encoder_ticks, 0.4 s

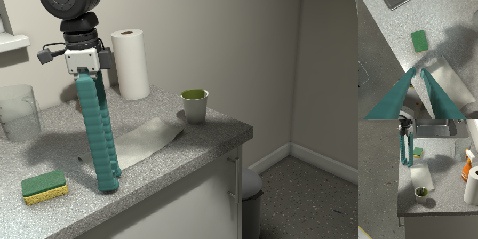R joints 3 11 101 0 68 -11, 730 -32 937, 0 0 -100, 14 -99 0, 24. Torso joints 188. Camera 462 619 1418, 12 -88 -46, -99 -10 -7
2080,2168,3201,2048,2821,1924,24,188

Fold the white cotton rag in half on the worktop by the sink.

2088,2162,3189,2048,2840,1907,15,188
